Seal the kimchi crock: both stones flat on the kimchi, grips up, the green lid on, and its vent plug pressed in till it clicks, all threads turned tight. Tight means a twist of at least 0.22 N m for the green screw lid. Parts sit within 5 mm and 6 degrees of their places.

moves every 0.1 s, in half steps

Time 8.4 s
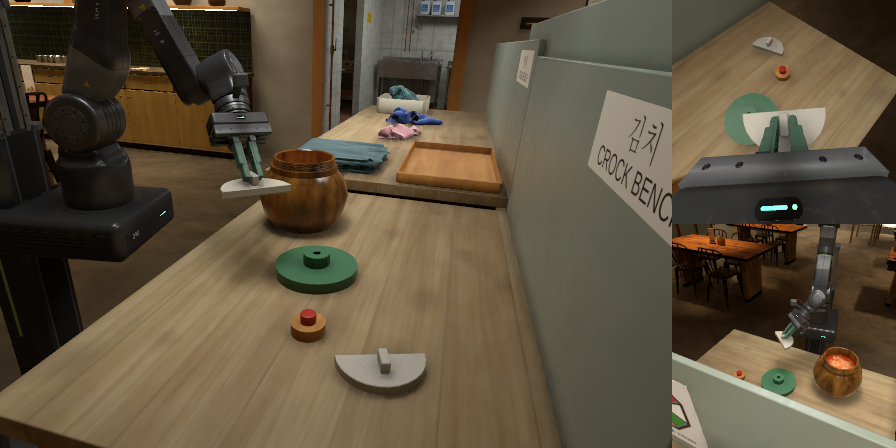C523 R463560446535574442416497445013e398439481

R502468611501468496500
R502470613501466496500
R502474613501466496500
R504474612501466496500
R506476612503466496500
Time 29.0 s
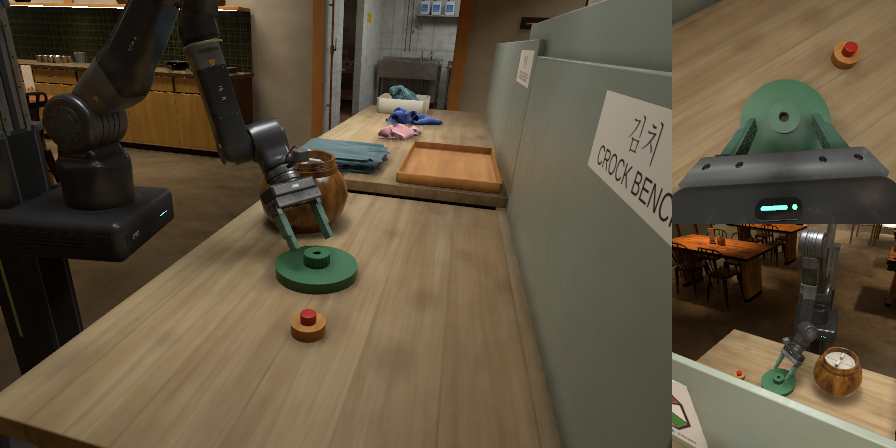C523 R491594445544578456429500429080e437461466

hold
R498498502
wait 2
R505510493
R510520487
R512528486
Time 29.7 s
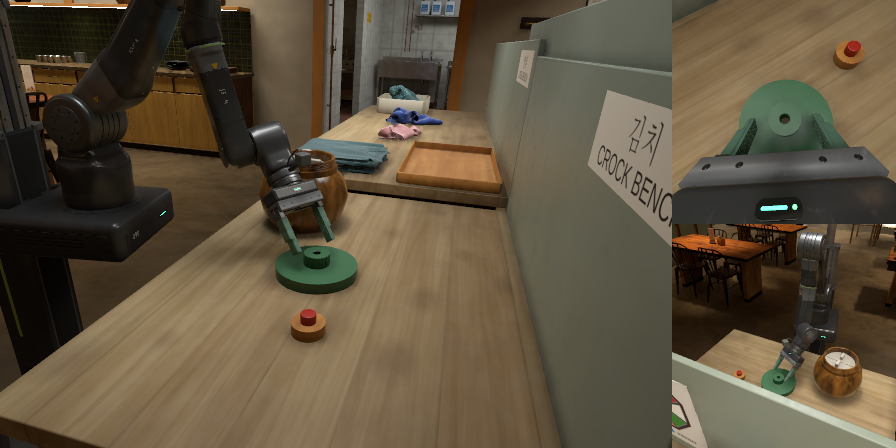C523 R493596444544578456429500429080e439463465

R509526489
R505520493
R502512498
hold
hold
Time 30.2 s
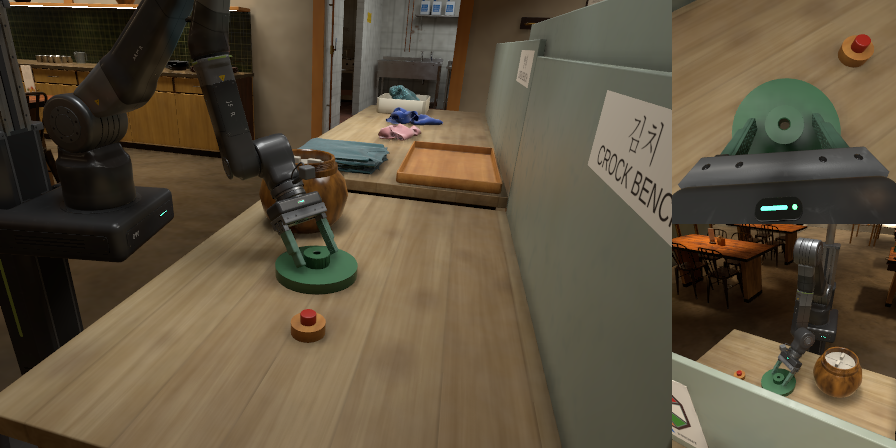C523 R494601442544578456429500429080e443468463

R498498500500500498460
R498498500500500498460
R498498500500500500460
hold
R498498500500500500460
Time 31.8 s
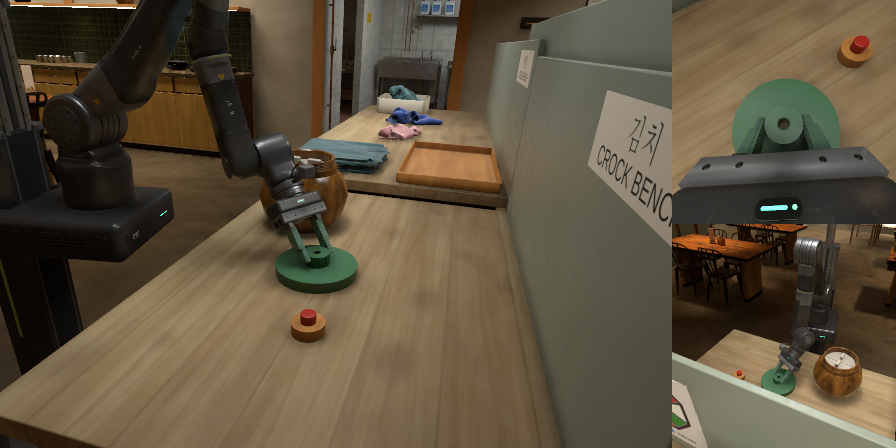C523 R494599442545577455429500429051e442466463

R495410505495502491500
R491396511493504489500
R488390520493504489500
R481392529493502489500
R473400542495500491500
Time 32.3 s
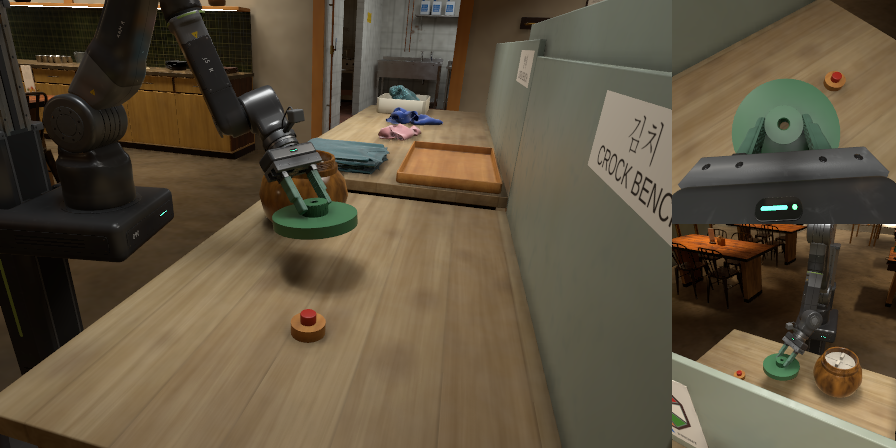C523 R492572446551571450428503431051e421449474

R468408552497498492500
R464420565497494494500
R459432576500490496500
R456446584500486498500
R455458590502484502500
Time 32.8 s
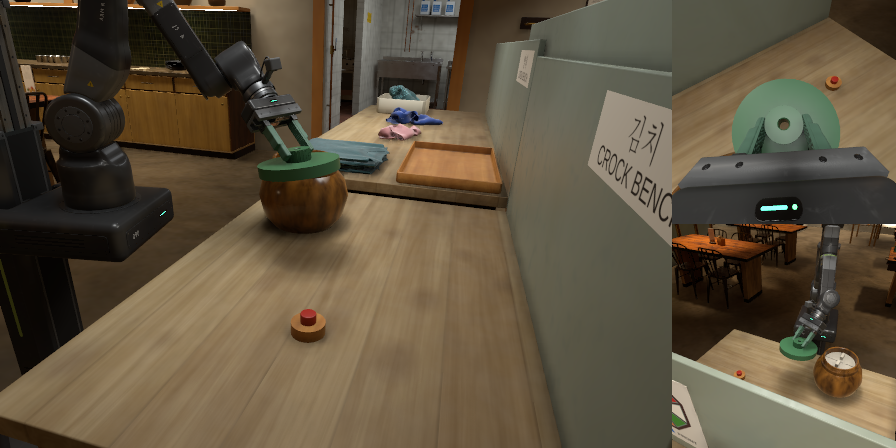C523 R481552465557567453433505426051e396439485

R456472598502480504500
R456484602503476506500
R463496605503476510500
R469506605504476514500
R480516601504478514500
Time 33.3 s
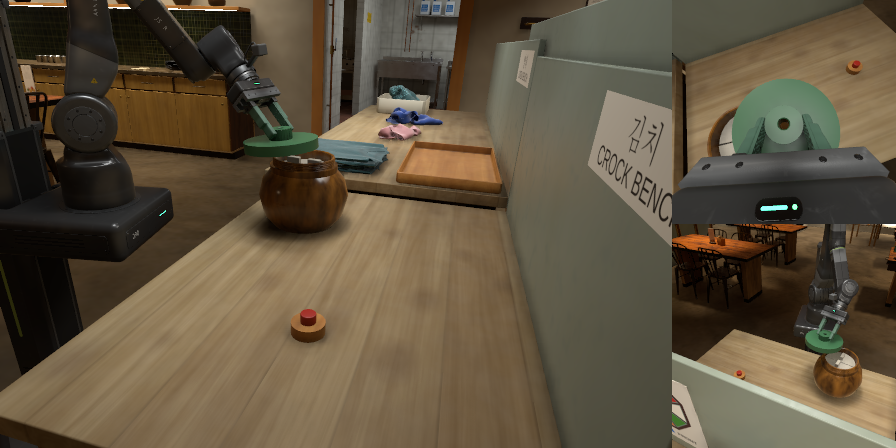C523 R470549492560573467449503414051e382436489

R489520590502482514500
R498516561501488510500
R504510530501494506500
R503504510
R502502504
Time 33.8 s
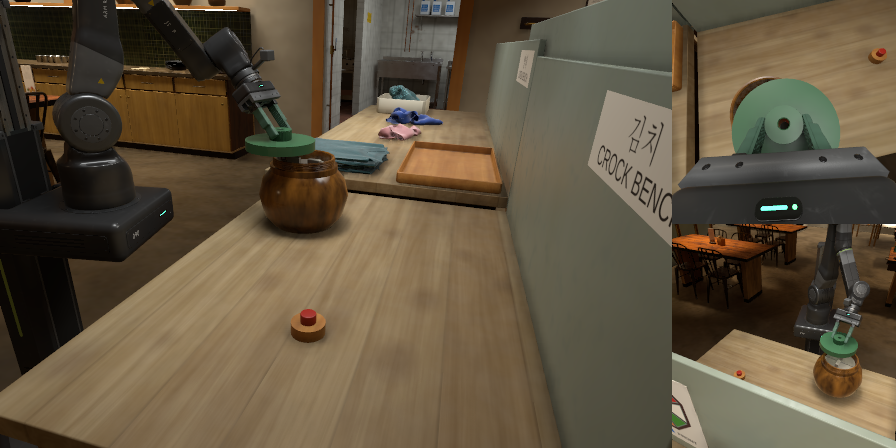C523 R469552506557578474458500409051e385437494

hold
R500498500
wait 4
R500500498
R500500496
hold
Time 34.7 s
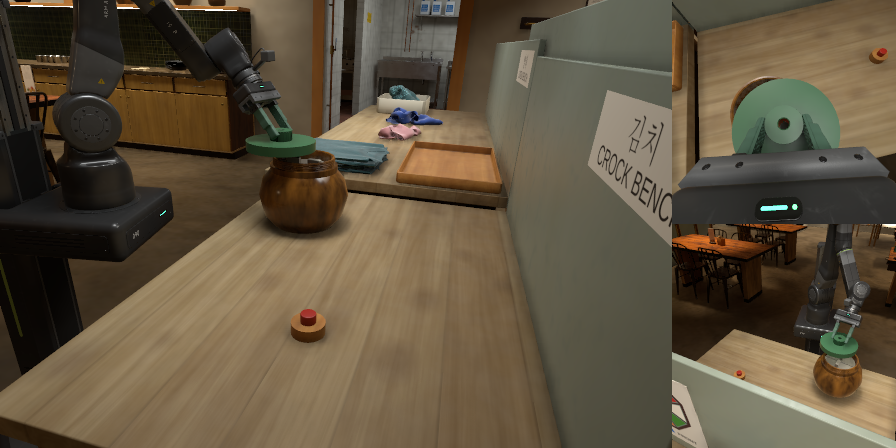C523 R470553506557578474458500409051e385437494

hold
hold
R523498505
R548498510
R556502511
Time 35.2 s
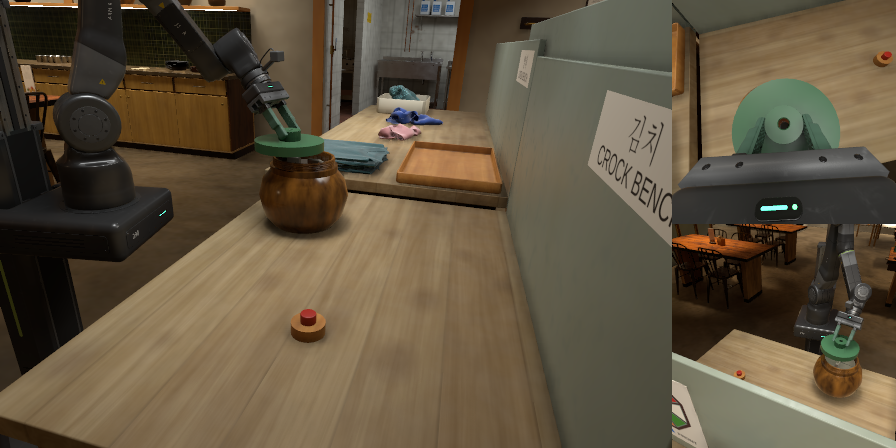C523 R476553508557578474457500410051e389438496

R550504510
R535506506
R521510503
R508514501
R502516500
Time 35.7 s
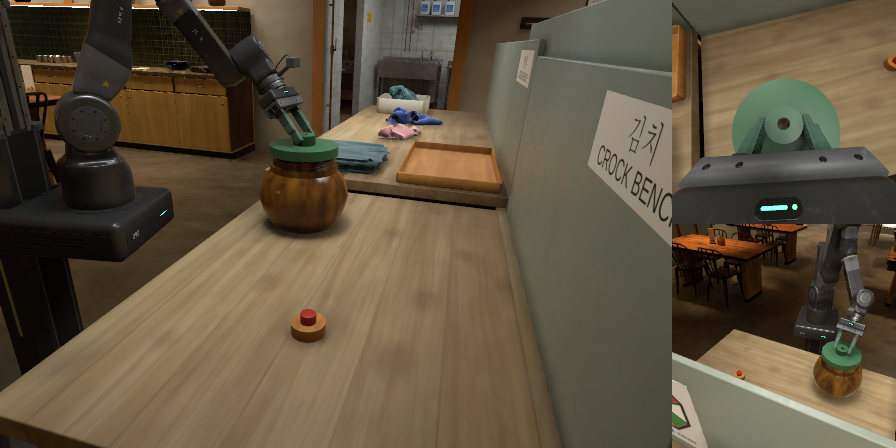C523 R483556509557578473457500410051e397440500

R498516498
R498514498
R498512498
R500512498
hold
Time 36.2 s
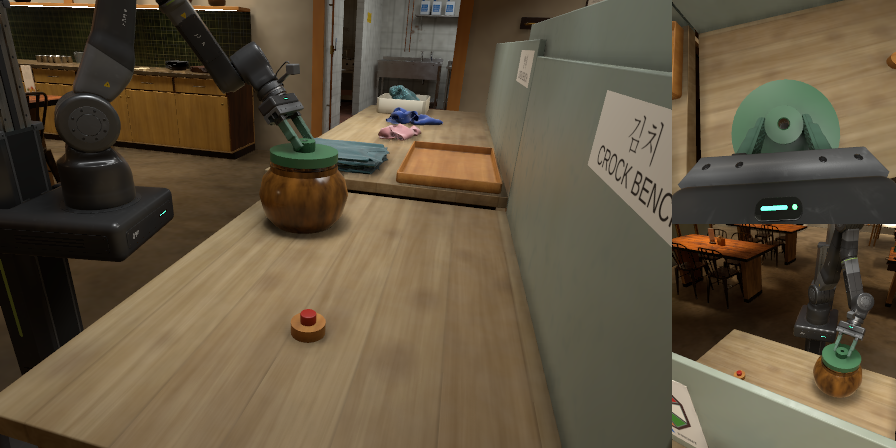C523 R483559510557577473458500409052e400442501

R498504496
hold
hold
R499504494502500502515
hold
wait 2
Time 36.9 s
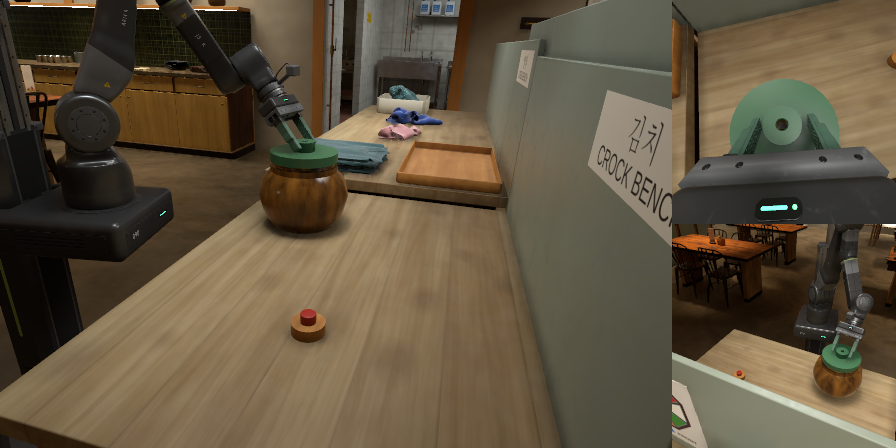C523 R483560509557578474458500409066e401442501

R498496498503502508500
R498494498508502519500
R498494500514500529500
R498498502516500532500
R496500502516500532500
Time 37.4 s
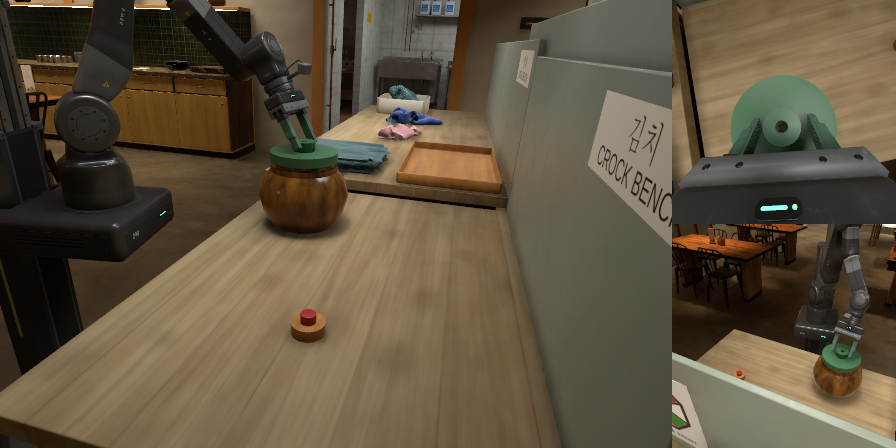C523 R483559509541589481457500410066e399441500

R496502502514500534500
R496504500514500534500
R496506502516500532500
R496504500516500532500
R496504500514500534500
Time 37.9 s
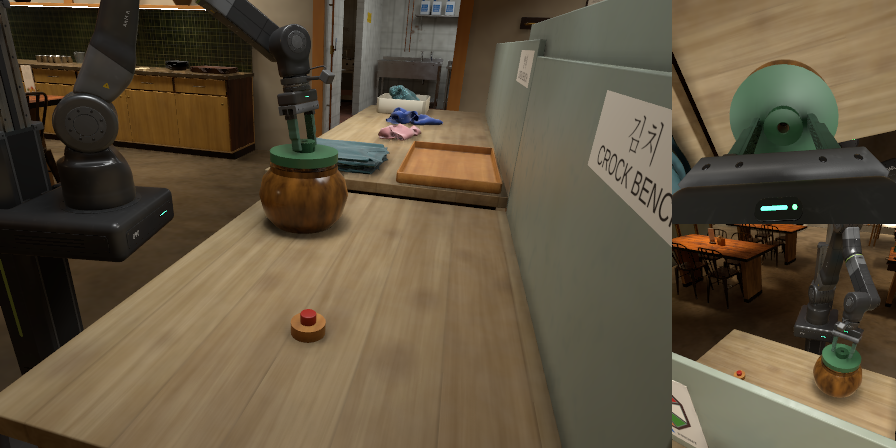C523 R482560510512599495457500410066e406443499

R496504500511500527500
hold
hold
hold
R498498500500500500460
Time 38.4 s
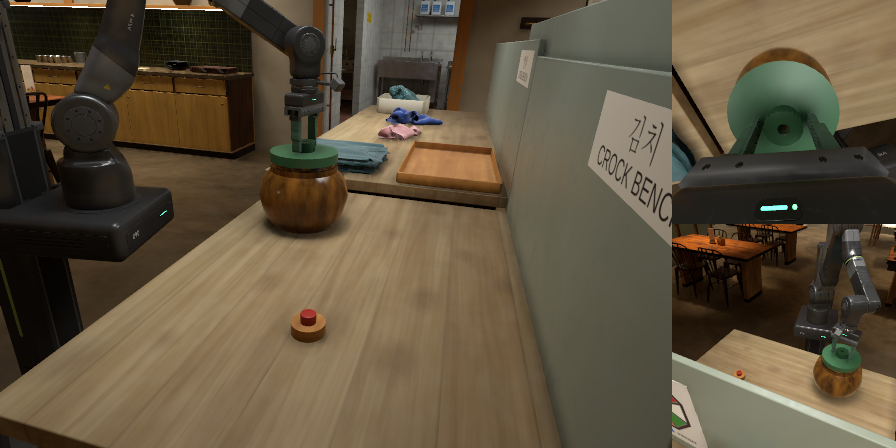C523 R482561510500600500457500409066e410445499

R500498500500500500460
R498500498500500500460
R498500498500500500460
R498500498500500500490
R498500498500500500490
R498500498500508500490
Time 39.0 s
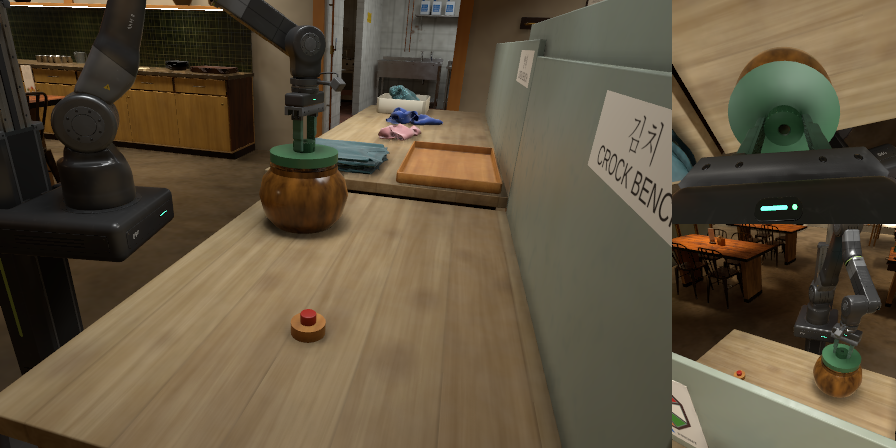C523 R482561510500600500457500410051e410445499

R498502498500524500500
R498502498500550500500
R498502498500580500500
R498502498500598500500
R498502500502604500500
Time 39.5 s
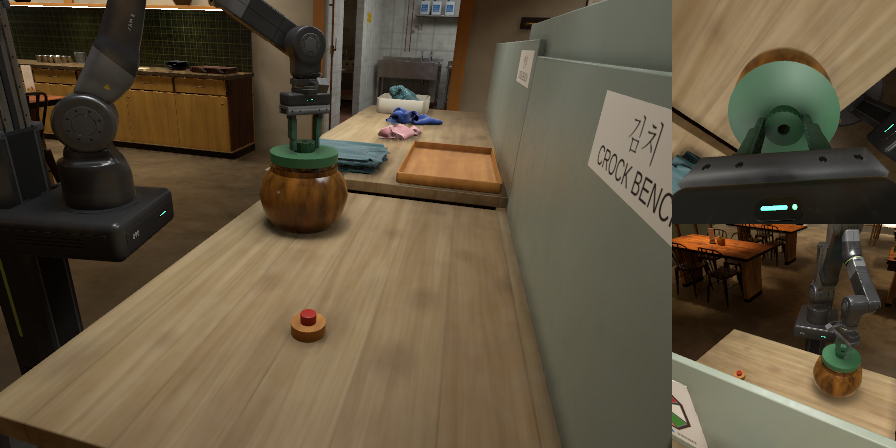C523 R482561510500600500411500454051e410445499

R498502500500606498500
R500502500500606498500
R500502500500606498500
R502502500500606498500
R502502500500606498500
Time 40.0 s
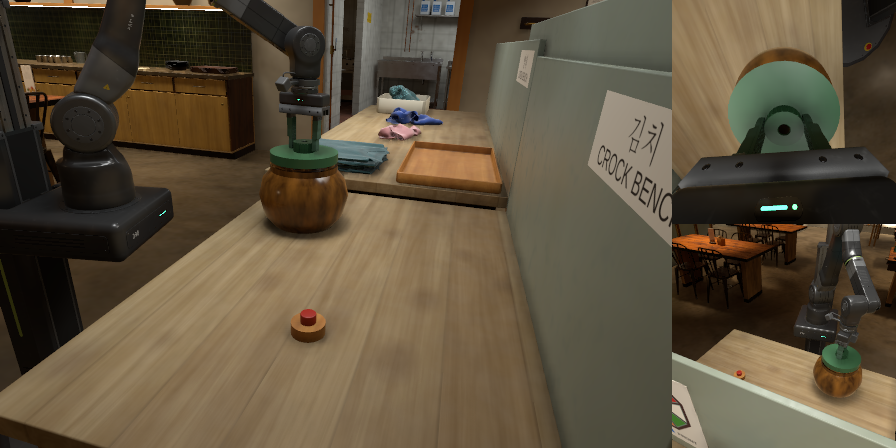C523 R482561510499600500413499549051e410445499

R502502500500606498500
R504502500500606498500
R504502500500606498500
R504502500500604498500
R504502498498604498500
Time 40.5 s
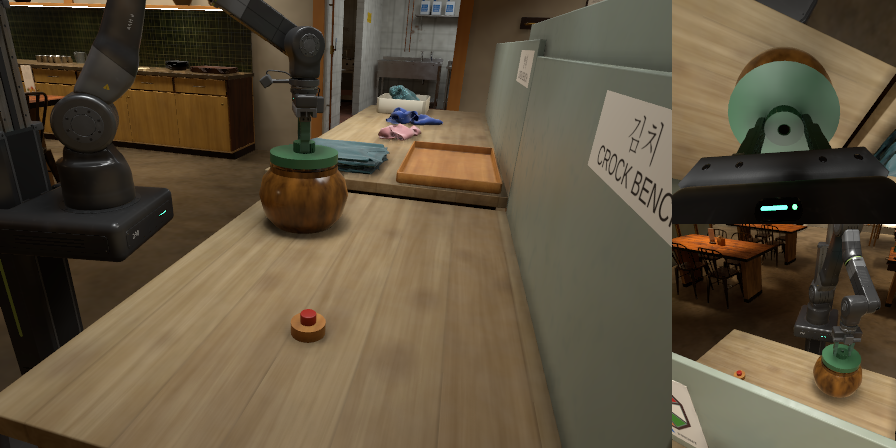C523 R481561510499600501492499600051e410445499

R506502497498606498500
R506502497498606498500
R505502495498606498500
R505502495498606498500
R503502494498606498500
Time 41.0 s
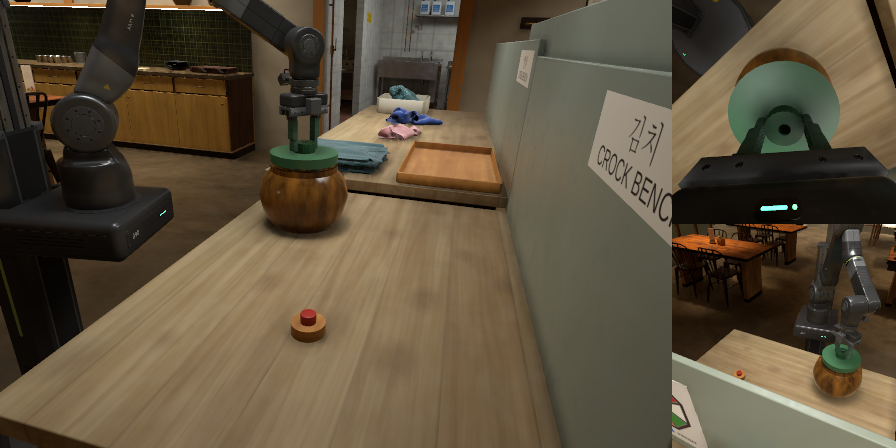C523 R481561511500600501579500561051e410445499

R503502494498606500500
R503502494498606500500
R503502494498604500500
R501502494498604500500
R501502492498606500500
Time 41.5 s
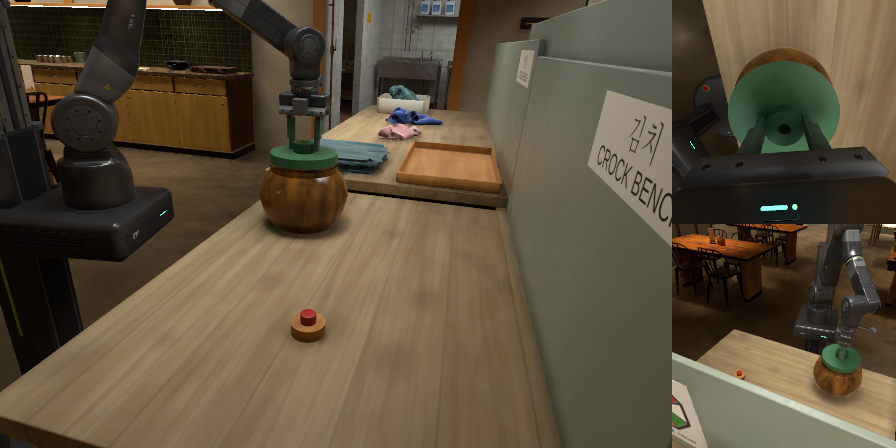C523 R482562511500600501595500468051e410445499

R501502492498606500500
R499502492498606500500
R499502494500582500512
R497502494500540500500
R497502494
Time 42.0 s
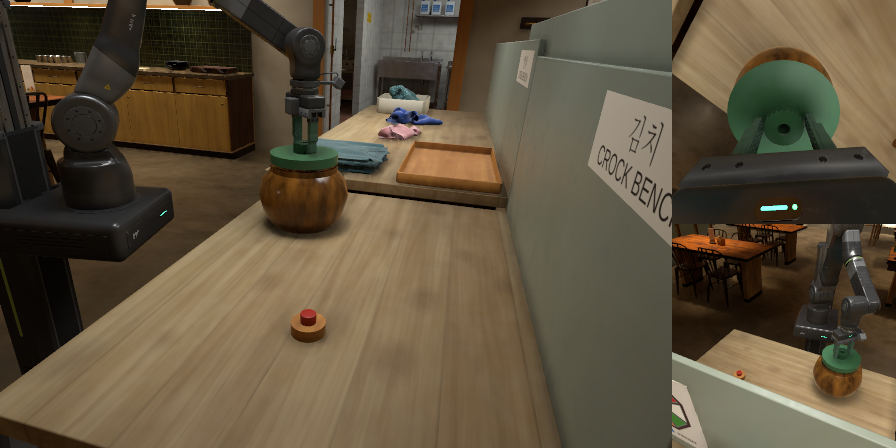C523 R482562510500600500554500416063e411445499

hold
R500498498500474500500
R498498500500432500500
R498500500500400500500
R498500500500390500500
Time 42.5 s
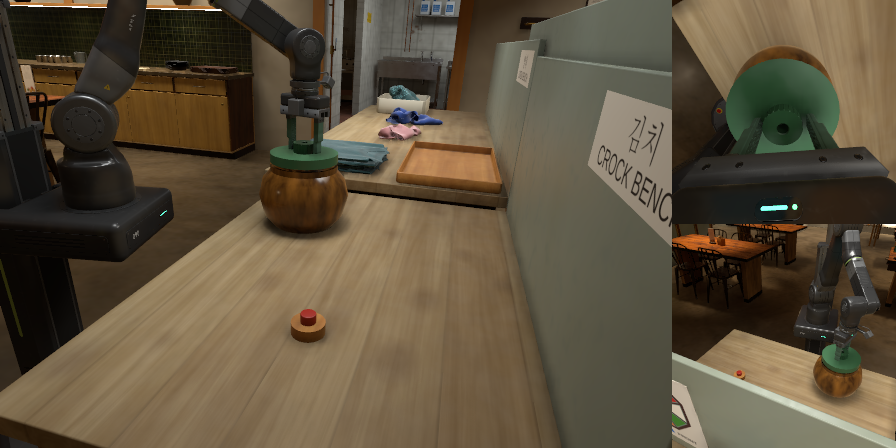C523 R482562510500600500590500456063e411445499

R498498498500390500500
R498498498500390500500
R498498498498388500500
R500500500498388500500
R498500500500390500500
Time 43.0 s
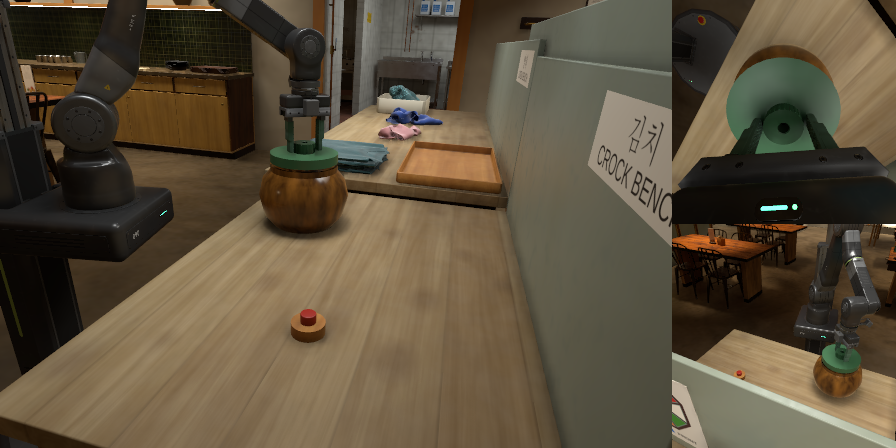C523 R482562510500600500589500546063e411445499

R498498498500390500500
R498498498500390500500
R498498498500390502500
R500498498500388502500
R500500498500388500500
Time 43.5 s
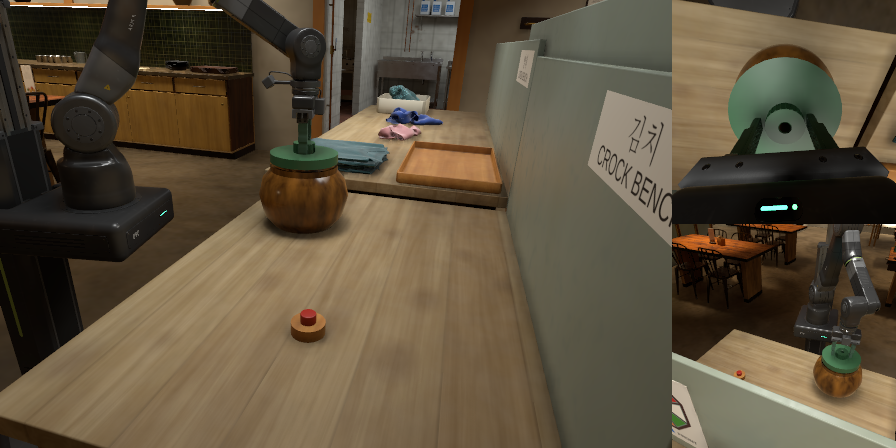C523 R482562510499600500506500600063e411445499

R498500500500390500500
R498498500500390500500
R498498500500390500500
R498498498500390500500
R498498498500414500500
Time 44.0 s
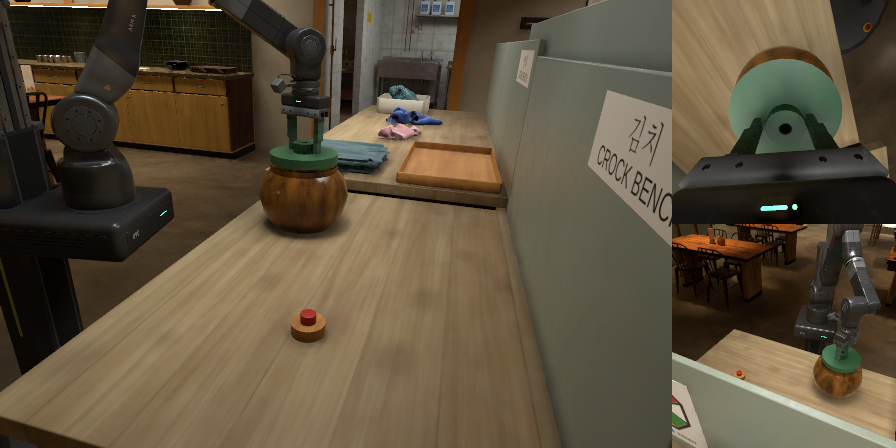C523 R482562510500600500417500556063e411445499

R498498498500458500500
hold
hold
R498500500500500498460
R498500500500500498460
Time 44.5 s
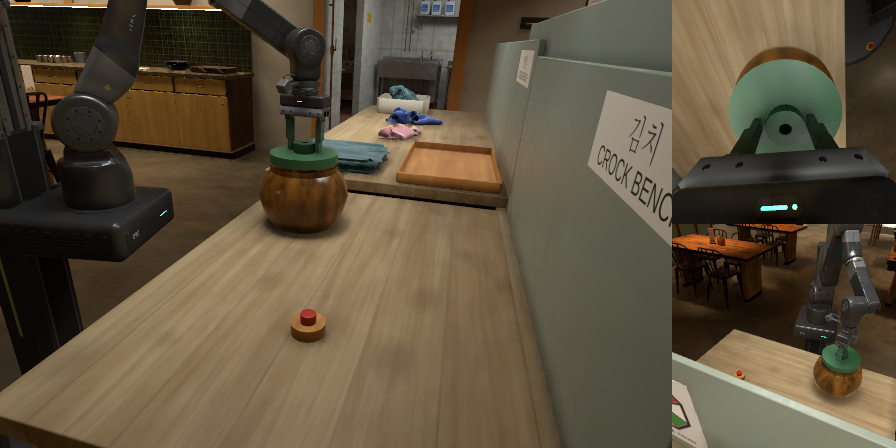C523 R482562510500600500408500540063e411445499

R498498498500500500460
R498498498500500500460
R502498498500500500490
R502498498500500500490
R502498498500500500490
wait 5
R501498496500546500500
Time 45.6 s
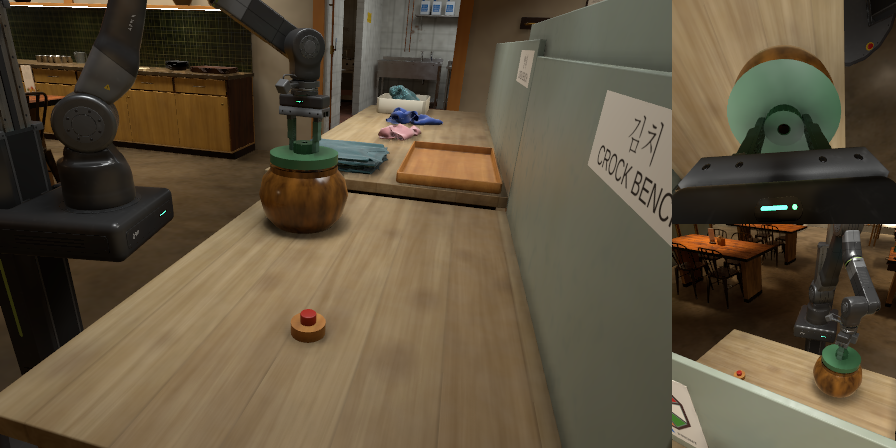C523 R482562510500600500410500543051e411445499

R501498496500592500500
R501498496500610500500
R501498496500612500500
R502498498500612498500
R501498496500612498500
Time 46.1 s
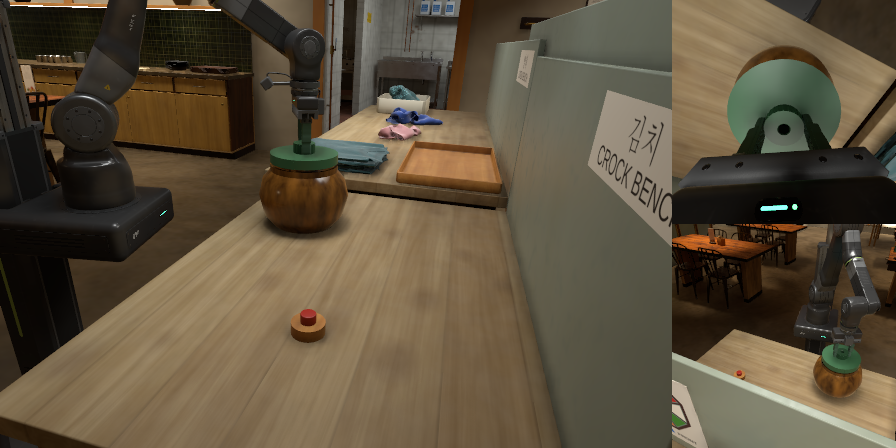C523 R482562511499600500489500599051e411445499

R501498496500612498500
R501498496500612498500
R501498496500612498500
R501498496500610498500
R501498496500610498500
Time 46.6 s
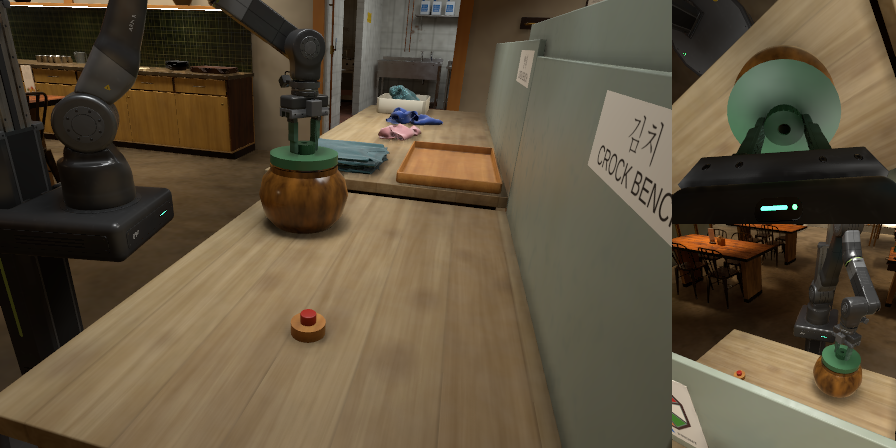C523 R482563511499600500580500560051e411445499

R501498496500612498500
R501498496500612498500
R501498496500612498500
R501498496500612498500
R501498496500612498500
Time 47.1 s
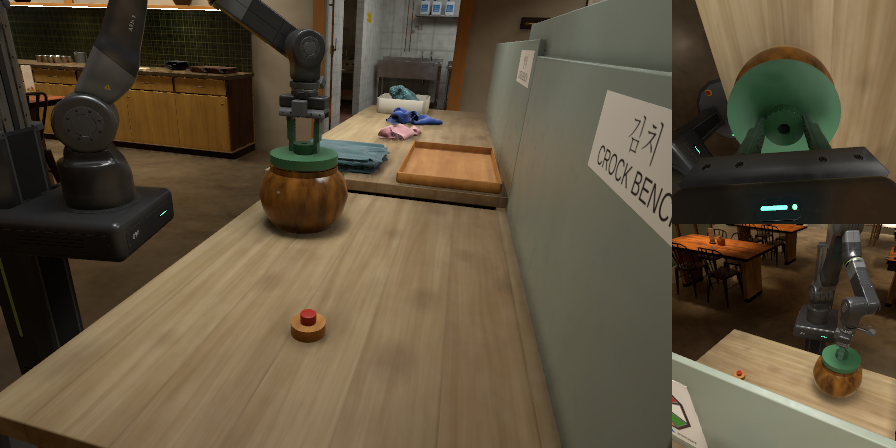C523 R482563511500600501592501461051e411445499

R501498496498612498500
R501498496498604500512
R501498496498564500500
R501498496500524498500
hold
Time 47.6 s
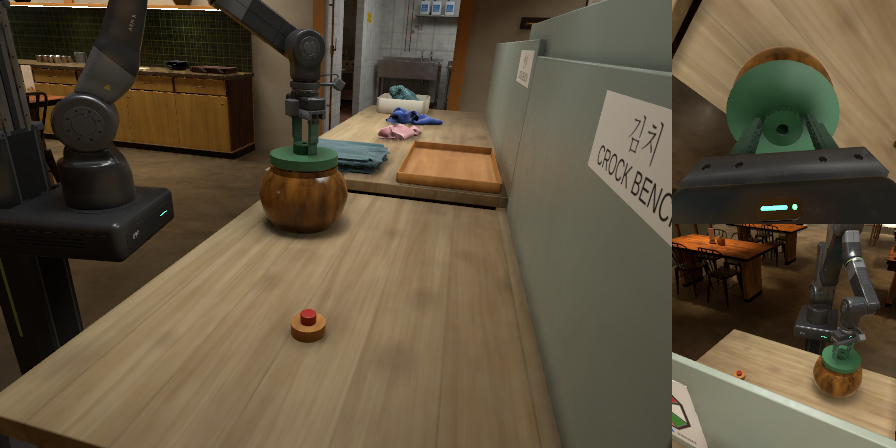C523 R482563510500600501554500416063e411445499

R498500498498494500500
R498500500498456500500
R498498500500418500500
R498498498500402500500
R498498498500398500500
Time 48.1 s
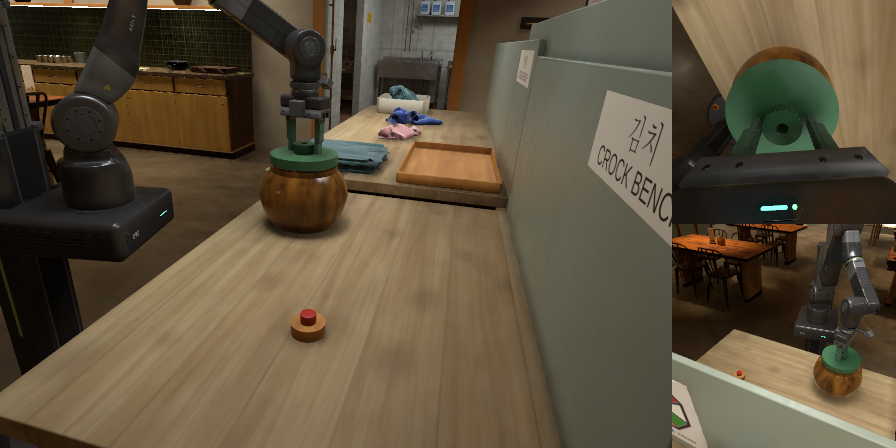C523 R482563510500600500592500460063e411445499

R498498498500396500500
R498498498500398500500
R498500498498398500500
R498500500498398500500
R498498500500396502500
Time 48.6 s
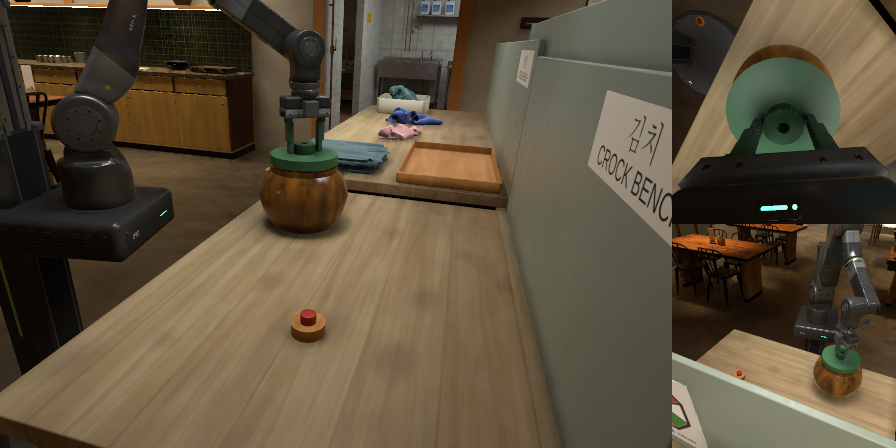C523 R482563510500600500585500553063e411445499

R498498498500396502500
R498498498500398500500
R498498498500398500500
R498498498500398500500
R498500500500398500500
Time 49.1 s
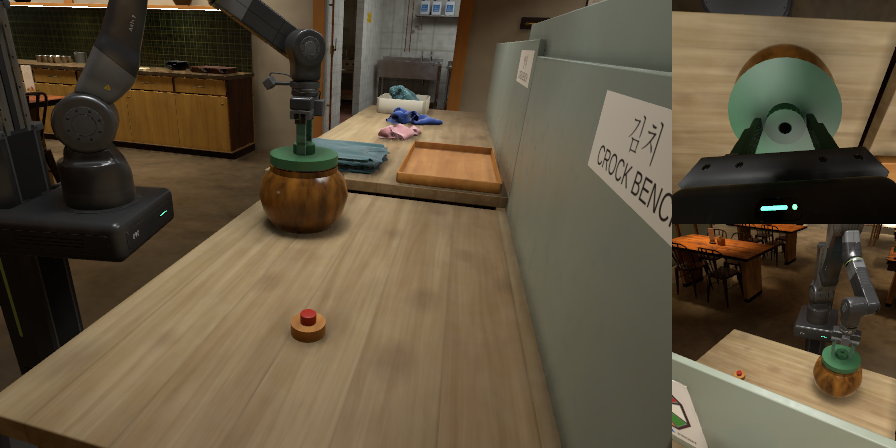C523 R482563510500600500505500600063e411445499

R498500500500398500500
R498498498500396500500
R500498498500396500500
R498498498500398500500
R498500500500398500500
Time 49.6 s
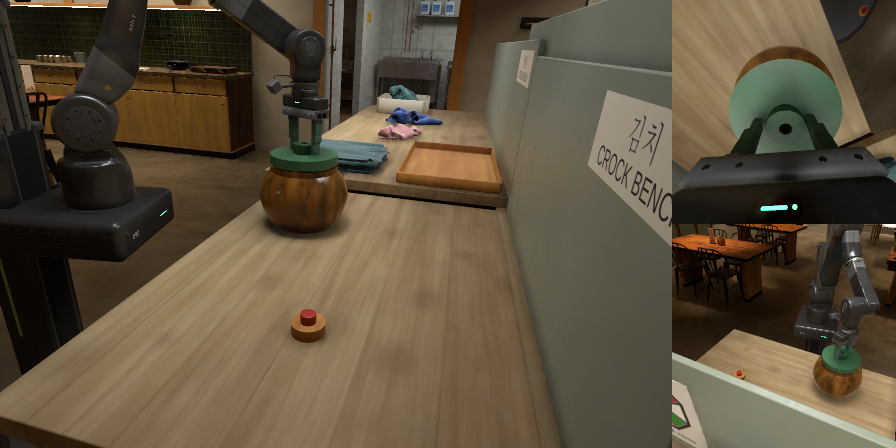C523 R482563510500600500421500561063e411445499

R498500500500404500500
R498498498500440500500
R498498498
hold
R498500500500500500460
R498498500500500500460
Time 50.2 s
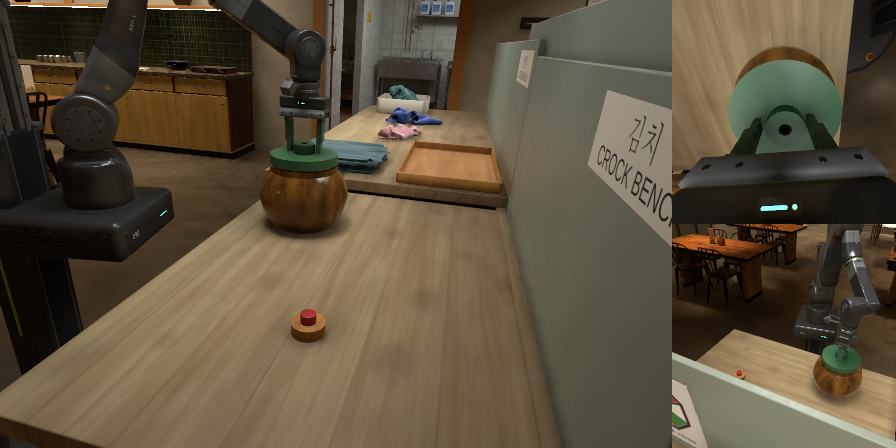C523 R482563510500600500404500529063e411445499

R498498498500500500460
hold
R500498498500500498460
R502498498500500498490
R502498498500506498490
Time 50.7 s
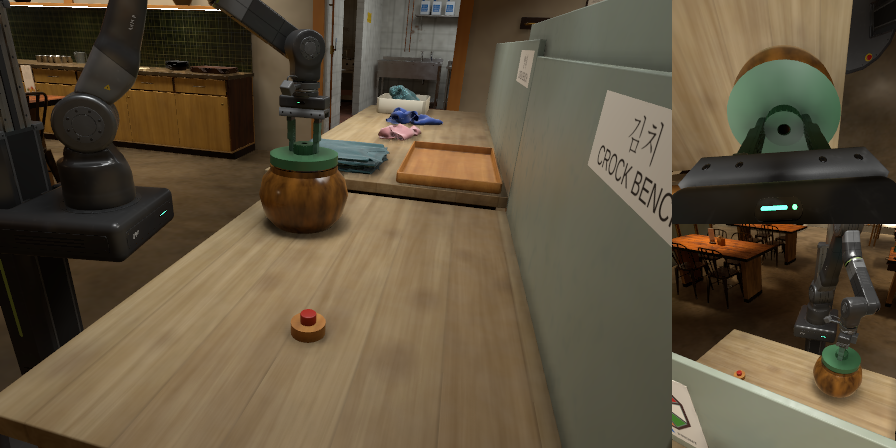C523 R482563510499600500404499529050e411445499

R502498498500540498490
R502500498500578498500
R502500498500596498500
R502500498498600498500
R502500498498600498500
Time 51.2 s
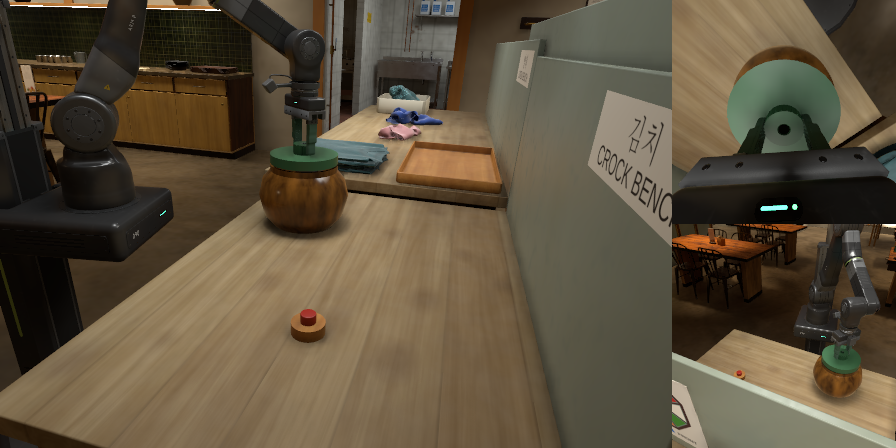C523 R482563510499600501450499587050e411445499

R502500498498598498500
R502500498498598498500
R501500496498600498500
R501500496498600498500
R501500496498600500500
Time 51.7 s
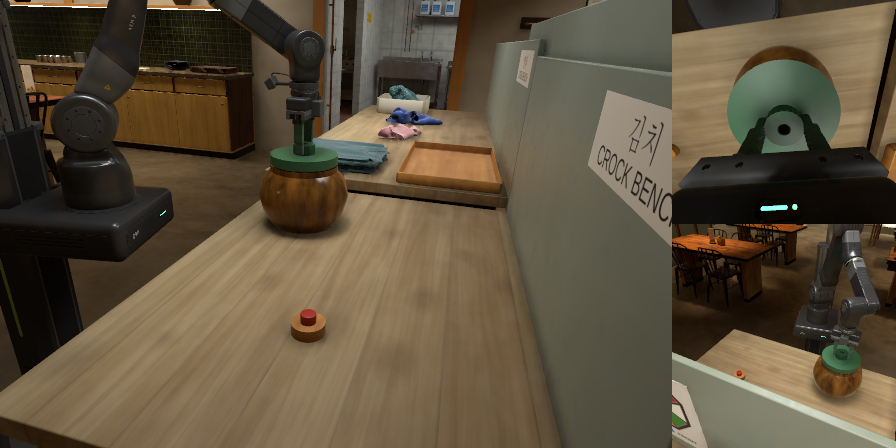C523 R482563511500600501539499592050e411445499

R501500496498598500500
R501500496498598500500
R501500496498600500500
R501500496498600500500
R501500496498600500500
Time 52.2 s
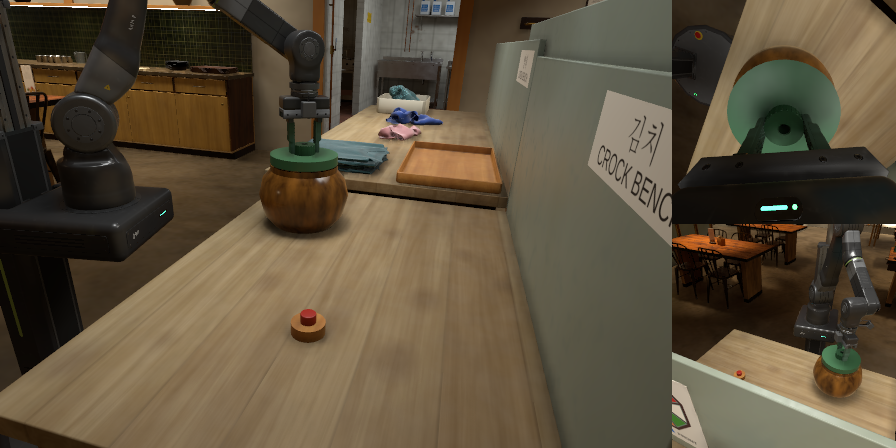C523 R482563511500600501597500525050e411445499

R501500496500598500500
R501500496500598500500
R501500496500598500500
R501500496500586500500
R501498496500572500500
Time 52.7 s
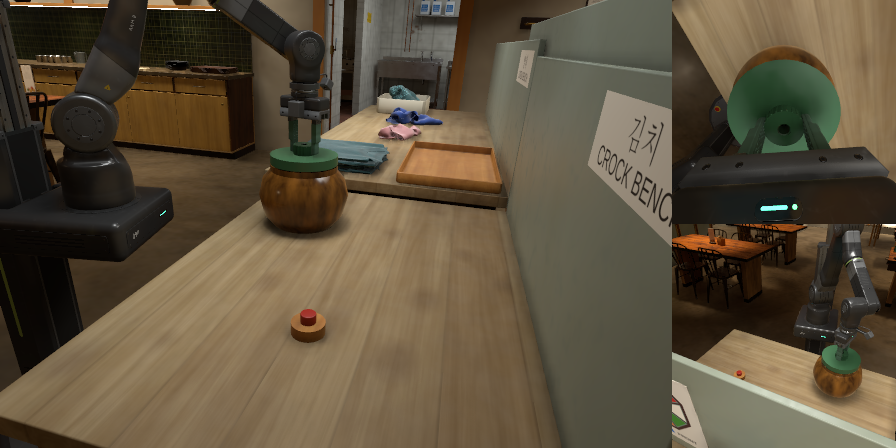C523 R482563511500600500583500444050e411446499

R500498496500560500500
R500498496500548500500
R500498496500538500500
R501500496500534498500
R501500496500524500500
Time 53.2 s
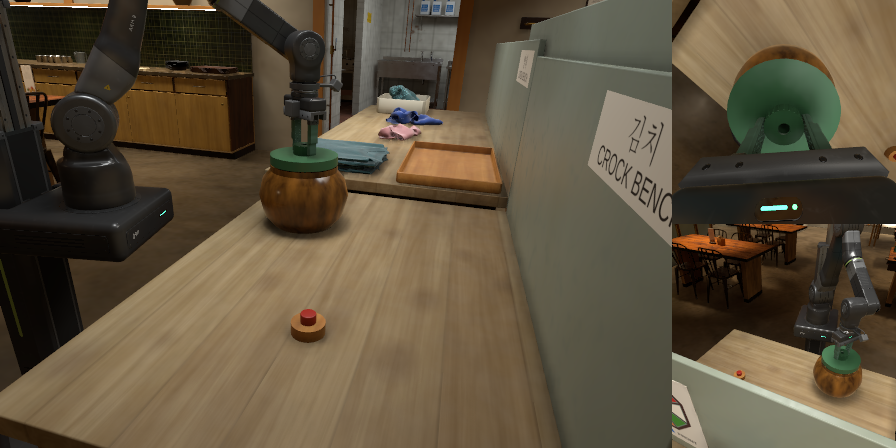C523 R482563510500600500561500421051e411446499

hold
hold
R502500498500508498515
hold
hold
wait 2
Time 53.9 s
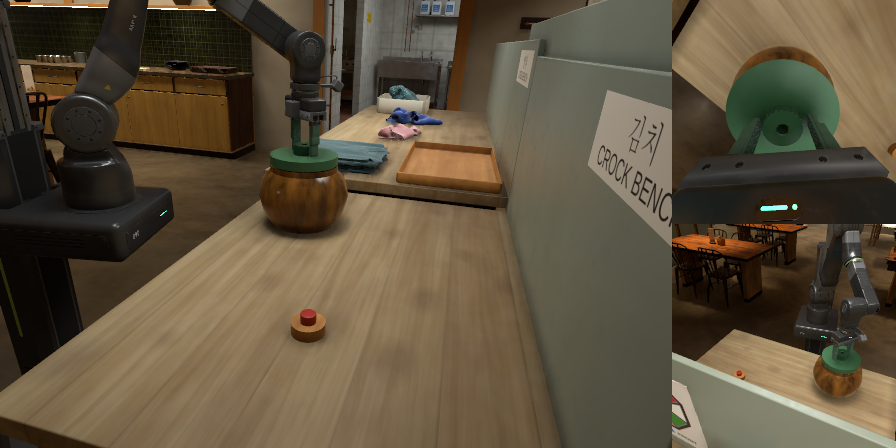C523 R482563510500600500559500419066e412446499

hold
R498494498
R498472498
R499452494
R498448466507506495500
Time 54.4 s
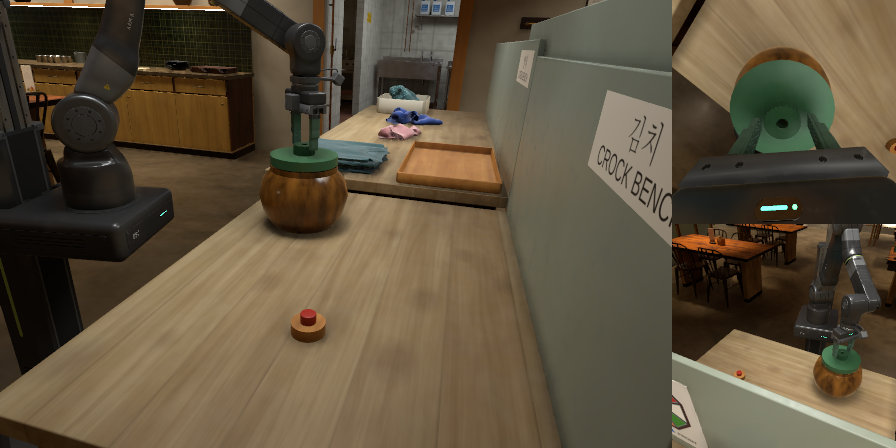C523 R482558510500600500558500419066e409444498

R496456434515512490490
R495478410521516489500
R496500402525516491500
R497512398525518489500
R497516398522518485500
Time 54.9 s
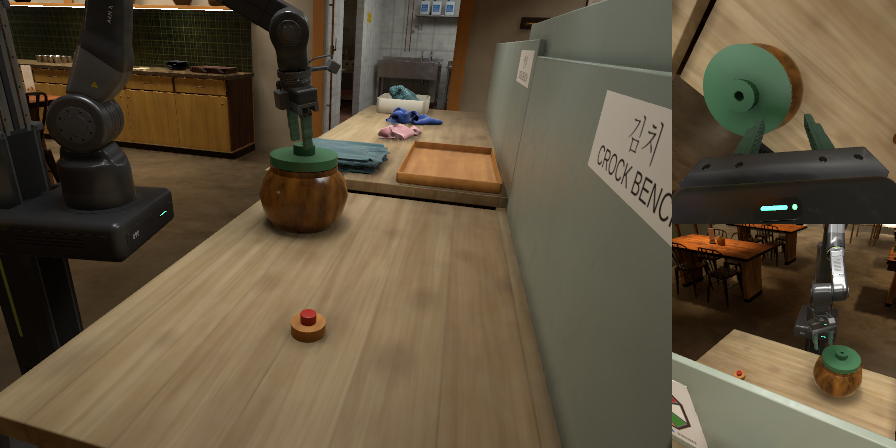C523 R482554487511598519547512412056e402441485

R497520398520520483500
R497526398518522482500
R499528397514522480500
R501528399512522480500
R501530399508522481500
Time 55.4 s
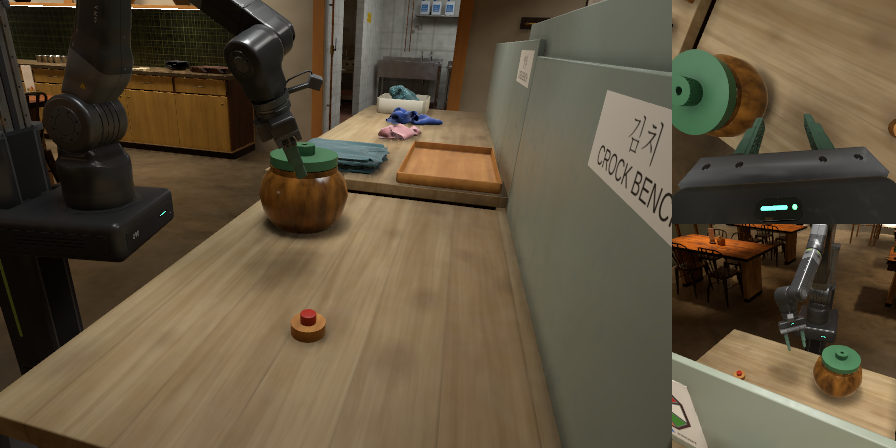C523 R482561459532590530532520407056e405442472

R501532397505524479500
R501534397501524480500
R501536395498524480500
R501538397496522480500
R501542399494522483500
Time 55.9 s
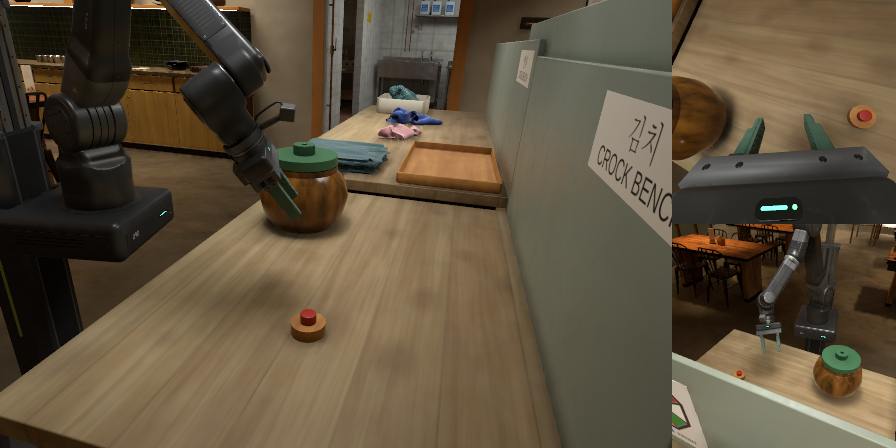C523 R483571431554581522515517403056e411447456

R503544399492522483500
R505546399488522485500
R506550403486520488500
R507554408487518490500
R510558420487516494500
